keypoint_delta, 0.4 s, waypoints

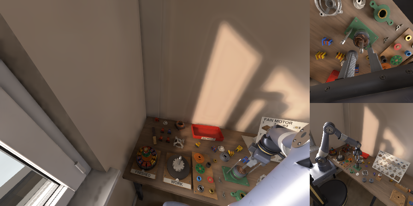R 507 572 259, 0 100 1, -73 1 -68, 30. Base. Camera 764, 0 59 81, 100 0 0

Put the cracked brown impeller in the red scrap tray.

R500577501499500501499500501 B500500500
